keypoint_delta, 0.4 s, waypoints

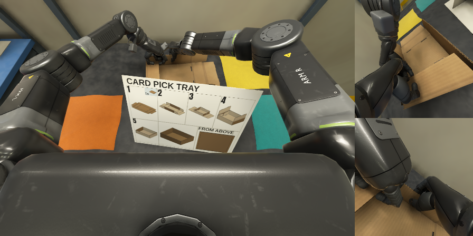R -30 537 586, -22 97 6, -26 -12 96, 0, tips 15 41 124, 20 54 125, 5 52 125, -12 49 120, -27 50 109. L -108 509 518, -8 100 -1, -98 -8 -17, 10, tips 16 -30 105, 17 -66 108, 6 -43 74, -10 -40 65, -21 -39 59. Base. Head 0 66. Camera 573, 0 92 39, 100 0 0

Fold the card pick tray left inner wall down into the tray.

R501505500502500499502500499t495527487i500480490m499493497r501495497l500500500 L511512493461486493441493490t502494499i501508497m500500495r500500495l501500496 B500500500
